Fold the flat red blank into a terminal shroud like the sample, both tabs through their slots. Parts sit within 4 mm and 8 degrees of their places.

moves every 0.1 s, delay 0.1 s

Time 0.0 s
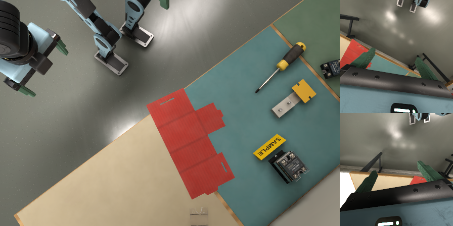C578 R431674308499600500555500583110e360647309 L506672361499600500556501583110e541628429

hold
B504499495
B516498482
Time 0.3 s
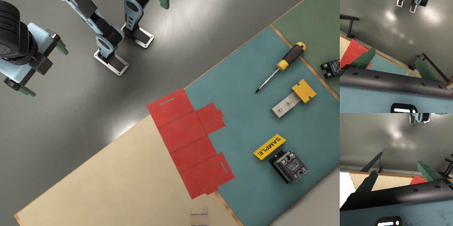C578 R431674308499600500555500583110e360647309 L506672361499600500556501583110e541628429

B531496464
B544493449
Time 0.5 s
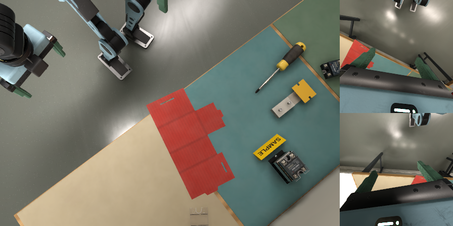C578 R429674306500600500558500581110e359647309 L506672356500600499559501581110e542628425

B552491440
B555491437
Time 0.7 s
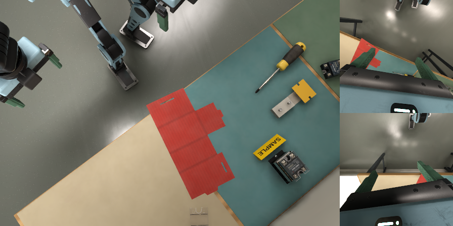C578 R426674299499600500565500576110e356647309 L508672342499600500566501575110e548628410

B553491438
B546492445
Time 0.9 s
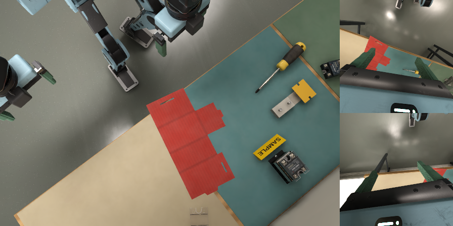C578 R422674291499600500572500569110e353647308 L507672325499600500573501568110e554628390

B535494458
B522497475
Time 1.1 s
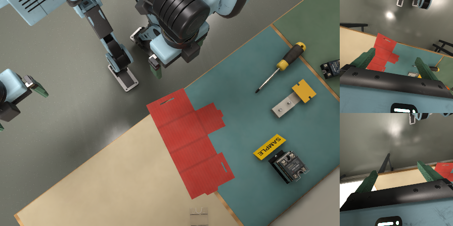C578 R419674287499600501577500564110e350647308 L506672315499600500577501563110e557628372

B507499491
hold
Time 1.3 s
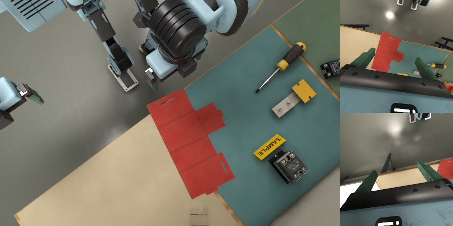C578 R416675283500600501580500560110e348647308 L504673307499600500580500560110e558628362

hold
hold
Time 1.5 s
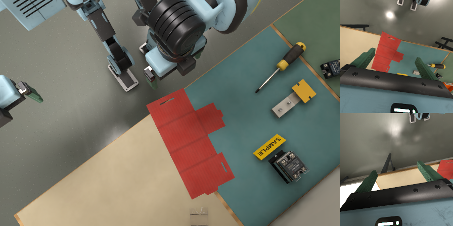C578 R415674284500600500580500561110e348647308 L503672309499600500580501560110e558629362

hold
hold
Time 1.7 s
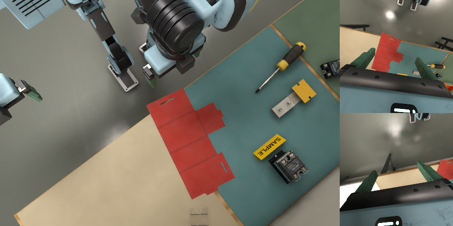C578 R415674284500600500579500561110e348647308 L503672309499600500580501560110e558628363

hold
hold
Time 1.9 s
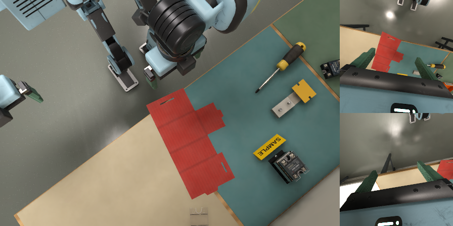C578 R415674284499600501579500561110e348647308 L504672309499600500580501560110e558629363

hold
hold
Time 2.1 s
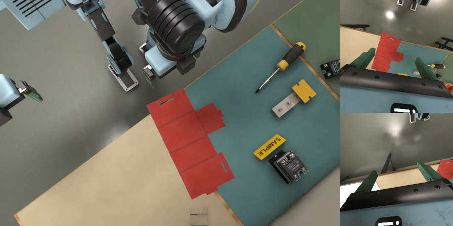C578 R415674284500600500579500561110e348647308 L503672309499600500580501560110e558628363

R513502499501507498493 L506504497498489499496
R527504498502515495480 L512508495495476499490
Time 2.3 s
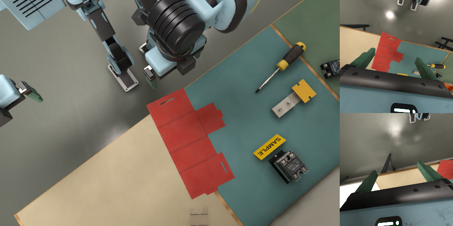C578 R416674284500600501580500559110e348647308 L504672309499600499579501562110e558628363

R538505496503522494500 L517512493493467499500
R545506495504527493483 L520515491491460500494
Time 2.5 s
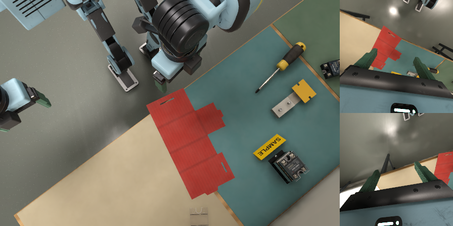C578 R423675283504600502588495548090e351647305 L507675307501600495563503577100e560629364

R548508495505528492500 L521517490490457501500
R549509495506528492488 L520517490490457502494
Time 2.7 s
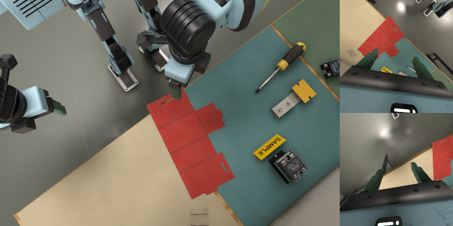C578 R434677282510599504596489528078e355646299 L512678305503599489536509593094e563629366

R548510495507528492500 L519517490489457503500
R548511495508528492487 L519518490488457505493
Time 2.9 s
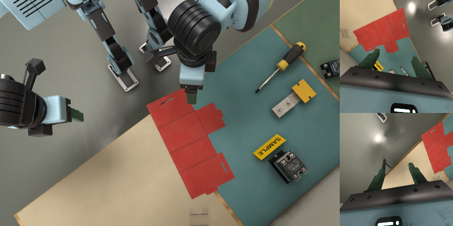C578 R444679281517598506598483506065e361646294 L516682303506598483504517599088e566630367

R547512496509528493500e522484485 L518520491488458507500e507505503
R547513496509528493488e522480487 L517520491487458508494e510509506
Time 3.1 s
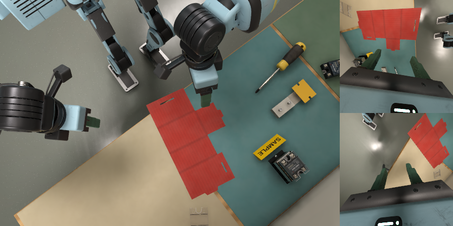C578 R455682280523597508596478484052e367646289 L520686301509597477471525592081e568632369

R549515495510530493500e525486486 L516519491486458509500
R547518496512528493488e526492487 L515522491486459510494
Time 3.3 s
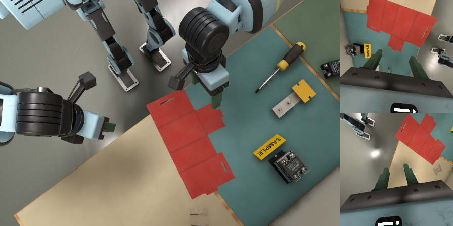C578 R465685280530595509589476462040e371641286 L524691299511595470442530576075e571633370

R545518496512526493500e525496487 L514521490485460511500
R543520496513526494488e527498487 L512522492485460513494
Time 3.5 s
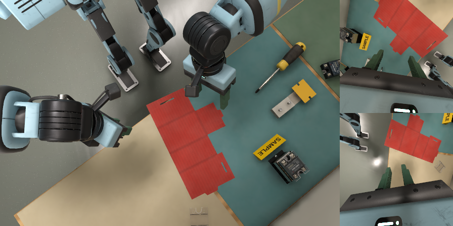C578 R476688279536593511578476442028e378639283 L527695297514592464420532550069e573637371

R541524497514526494500e527498489 L511523492485461514500
R540526497515525494492e528497490 L511523492484462515495
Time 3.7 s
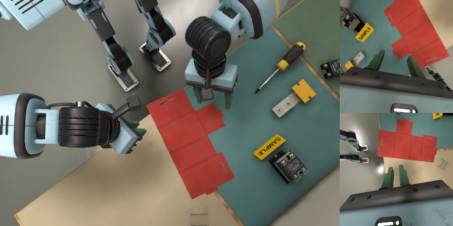C578 R485693278542590513564480426016e384639280 L530700295516590459406527520063e574642372

R536530498515523495500e529499491 L509524492485465515500
R532533498513520496495e528503492 L507523492486469514497
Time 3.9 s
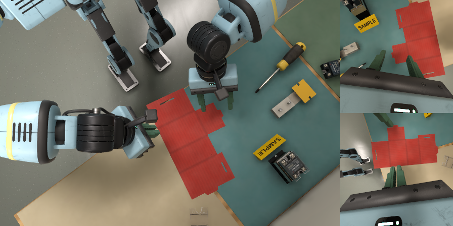C578 R494700278548587515549488413005e390638278 L532706293519586453402516490058e576648373

R525533499510516496500e524501494 L505522494488476511500
R518531500507511497500e521504495 L504519495492484508500
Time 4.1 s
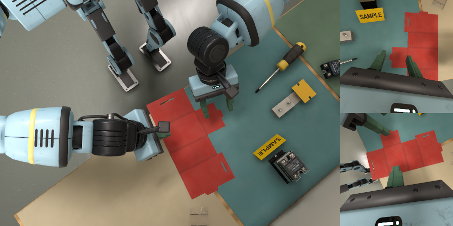C578 R500707277552584516536495407000e397638276 L533711292521584449405504468055e576654373

R511526500504506498500e514506497 L503515496495491505500
R505521501502503499500e509508498 L502513498498496502500e498510501
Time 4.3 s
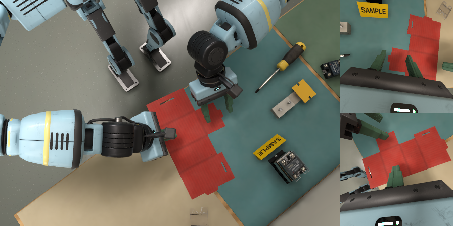C578 R504714278554582516529500404000e402639275 L534716291521582447409497458055e576659374

R504508500
L499507502
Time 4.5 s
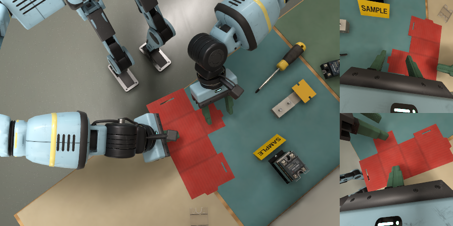C578 R505716277556581515527499404000e404640274 L534716290522581446410496457055e576660374

R501496499
hold
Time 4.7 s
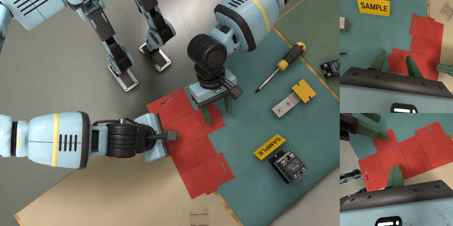C578 R505717278556582516527500404000e404641274 L534717290522582447410496457055e576661374

hold
hold
R500504501 L501503501
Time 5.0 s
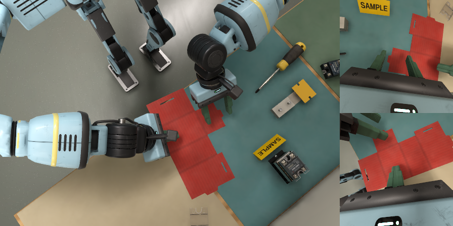C578 R505717278556582516527500404000e404641274 L534717290522582447410496457055e576661374

R502509502 L502509502
R504512503 L502513502
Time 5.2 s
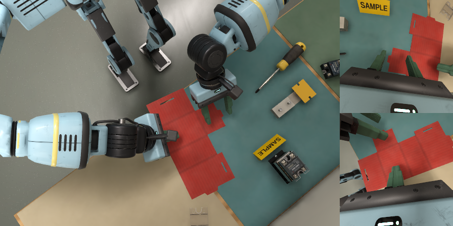C578 R505718278556582516527500404000e404641274 L534718290522582447410496457055e576661374

R504512503500499500500 L502513502
R502509502 L502510501
